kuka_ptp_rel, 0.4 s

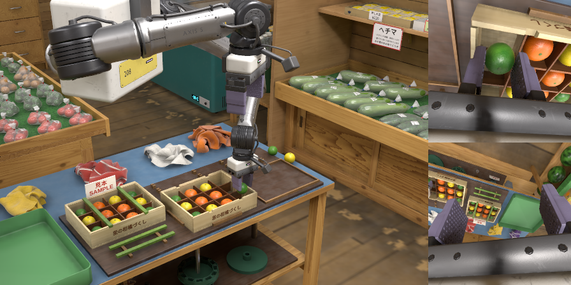R joints 117 51 -103 93 107 -97 42, 537 -313 609, 0 0 -100, 0 -100 0, 94. L joints 53 41 -105 106 48 -64 50, 352 179 99, 0 0 -100, -50 -87 0, 35. Torso joints 565. Base. Camera 901 -1306 1019, -36 82 -44, 92 40 0

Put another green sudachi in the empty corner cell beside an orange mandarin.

L: PTP_REL {A1 -2.31, A2 -1.98, A3 -0.23, A4 -4.75, A5 -1.20, A6 2.51, A7 -1.31}
L: GRIP(32.8)
